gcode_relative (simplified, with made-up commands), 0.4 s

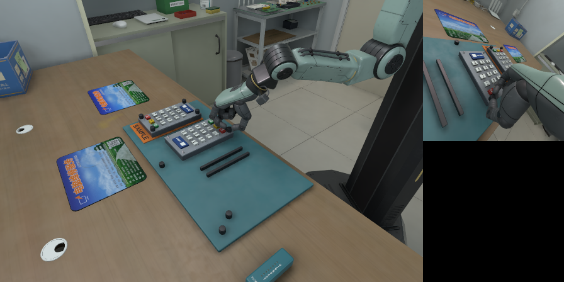R 551 43 40, 0 -1 -100, 87 -49 1, 5, tips 21 38 129, 24 73 131, 8 53 78, -13 50 70. Base. Camera 656 705 522, -6 -78 -62, -100 9 -2

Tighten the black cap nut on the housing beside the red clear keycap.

G91 G1 X1.2 Y0.2 Z-0.1 A0.0 B-0.2 C24.0 S4.3
M100 (thumb) 0.9 1.1 -0.1
M100 (middle) -0.6 -0.4 6.9
M100 (ring) 0.0 -1.0 6.1
